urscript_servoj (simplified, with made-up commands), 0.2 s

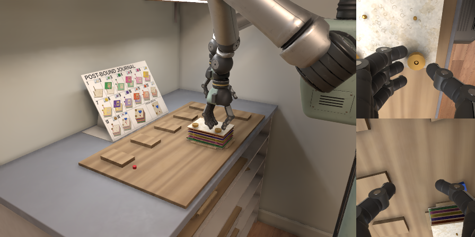R joints 120 34 -127 103 -66 19 -17, 537 -216 991, 0 0 -100, -99 13 0, 52, tips 0 -36 145, 23 103 129, 0 34 147, -23 103 129. L joints 129 7 -131 123 -41 17 -165, 404 42 969, 0 0 -100, -100 6 0, 29, tips 0 24 145, 23 -19 146, 0 -24 147, -23 -18 146. Torso joints 749. Base. Camera 49 948 1373, 47 -80 -37, -86 -51 1
right: servoj([2.0868, 0.5979, -2.2078, 1.8053, -1.1525, 0.3320, -0.2947])
right: rq_move(149)
right: set_thumb([0.000, -0.036, 0.145])
right: set_index([0.023, 0.103, 0.129])
right: set_middle([0.000, 0.034, 0.147])
right: set_ring([-0.023, 0.103, 0.129])
left: servoj([2.2595, 0.1273, -2.2851, 2.1439, -0.7215, 0.2906, -2.8828])
left: rq_move(196)
left: set_thumb([0.000, 0.024, 0.145])
left: set_index([0.023, -0.019, 0.146])
left: set_middle([0.000, -0.024, 0.147])
left: set_ring([-0.023, -0.018, 0.146])
set_torso([0.749])
set_base([0.000, 0.000, 0.0000])

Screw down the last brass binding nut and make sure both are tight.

right: servoj([2.0866, 0.5973, -2.2079, 1.8041, -1.1525, 0.3323, -0.2951])
right: rq_move(150)
left: servoj([2.2754, 0.1342, -2.2757, 2.1468, -0.7266, 0.3092, -2.8822])
left: rq_move(187)
left: set_thumb([0.000, 0.027, 0.145])
left: set_index([0.023, -0.024, 0.147])
left: set_middle([0.000, -0.025, 0.147])
left: set_ring([-0.023, -0.024, 0.147])
set_base([0.000, 0.000, -0.0002])
